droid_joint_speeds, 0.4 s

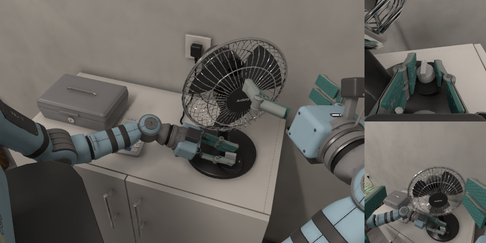R joints 58 6 75 85 -86 145, 538 -23 427, 18 98 -7, 96 -19 -20, 120. L joints 21 8 66 72 -39 -85, 589 151 60, 79 -52 -31, -59 -77 -22, 30. Torso joints 368. Camera 199 -339 743, 33 66 -68, 90 -44 1

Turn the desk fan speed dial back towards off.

[0.00, 0.00, 0.00, 0.00, 0.00, 0.00, 0.00, 0.00, 0.00, 0.00, 0.00, 0.00, 0.00, 0.78, 0.000]
